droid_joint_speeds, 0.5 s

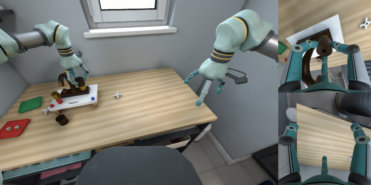R joints 105 54 -83 110 -123 133 100, 439 -282 202, 0 0 -100, 0 100 0, 142, tips 0 -82 147, 71 41 147, -71 41 147. L joints 114 39 -117 69 -104 106 -77, 590 342 160, -1 3 -100, 38 -93 -3, 38, tips 0 26 146, 24 -14 146, -24 -13 146. Torso joints 310. Base. Camera 109 -1 510, 72 -1 -69, -1 -100 0

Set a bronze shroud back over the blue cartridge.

[0.00, 0.00, 0.00, 0.00, 0.00, 0.00, 0.00, 0.00, 0.000, 0.000, 0.000, 0.000, 0.000, 0.000, 0.000, 0.000, 0.000, -0.05, 0.01, 0.02, 0.01, 0.01, -0.05, 0.03, 0.84, 0.000, 0.000, 0.000, 0.000, 0.000, 0.000, 0.000, 0.000, 0.000, 0.000, 0.000, 0.000, 0.000]
